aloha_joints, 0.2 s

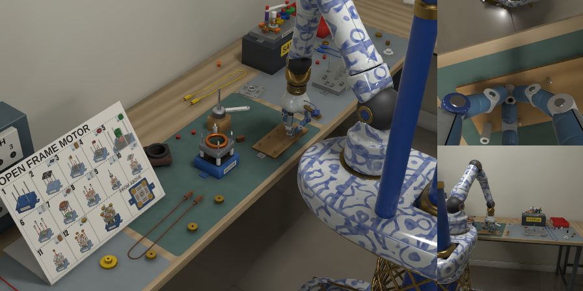R joints 15 38 -11 126 23 17 -90, 388 -148 36, 1 0 -100, 71 70 1, 6, tips 0 -12 146, 10 6 146, -9 4 146. Torso joints 580. Base. Camera -449 1295 1257, 49 -62 -61, -79 -62 0
[0.265, 0.656, -0.184, 2.207, 0.398, 0.305, -1.573, 0.05, 0.000, -0.012, 0.146, 0.010, 0.006, 0.146, -0.009, 0.004, 0.146, 0.580, 0.000, 0.000, 0.000]

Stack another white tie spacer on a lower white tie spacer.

[0.257, 0.639, -0.193, 2.211, 0.391, 0.318, -1.566, 0.00, 0.000, -0.004, 0.142, -0.001, -0.001, 0.139, 0.001, 0.000, 0.141, 0.580, 0.000, 0.000, 0.000]
